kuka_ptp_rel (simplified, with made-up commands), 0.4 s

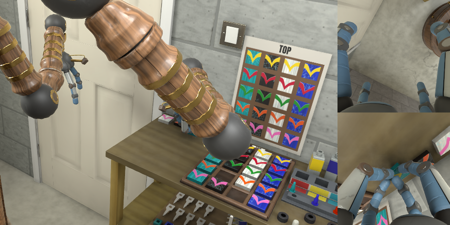R joints 43 46 -89 96 33 -79 41, 730 -113 829, 34 6 -94, 92 17 35, 0, tips 0 -12 172, 27 1 179, 0 7 169, -27 1 179. L joints -40 24 79 113 -26 -116 41, 519 435 854, 0 0 -100, 0 -100 0, 195, tips 0 110 179, 110 0 179, 0 -110 179, -110 0 179. Torso joints 422. Base. Camera -280 -710 1461, 73 52 -44, 61 -78 10

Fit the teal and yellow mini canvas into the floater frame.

R: PTP_REL {A1 2.80, A2 -0.68, A3 -2.57, A4 3.40, A5 -0.96, A6 -0.94, A7 1.19}
R: GRIP(29.5)
R: SET_thumb({thumb_x 0.0, thumb_y -11.8, thumb_z 5.6})
R: SET_index({index_x 18.1, index_y 0.0, index_z 10.7})
R: SET_middle({middle_x 0.0, middle_y 16.7, middle_z 8.5})
R: SET_ring({ring_x -16.6, ring_y -0.1, ring_z 10.7})
L: PTP_REL {A1 0.07, A2 0.04, A3 -0.06, A4 -0.08, A5 -0.05, A6 0.02, A7 0.00}
